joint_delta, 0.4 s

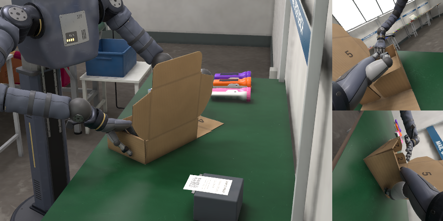R joints 49 58 -74 104 90 -29 -72, 518 -164 786, 51 11 -86, -4 99 10, 6, tips 12 43 123, 21 65 125, 4 64 125, -12 63 121, -28 64 110. L joints 31 27 -33 83 99 -76 -65, 479 65 801, -16 -44 -88, -4 90 -44, 49, tips 46 -84 63, 27 -143 97, 4 -153 102, -17 -145 97, -39 -125 83. Torso joints 649. Base. Camera 1456 -1183 1478, -57 73 -37, 79 61 -1

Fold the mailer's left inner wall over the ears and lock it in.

R488496497492497514486494t504508498i500498499m500499500r500500500l501500500 L531591527524499429472501t499500501i500500500m500500500r500500500l500499499 T499
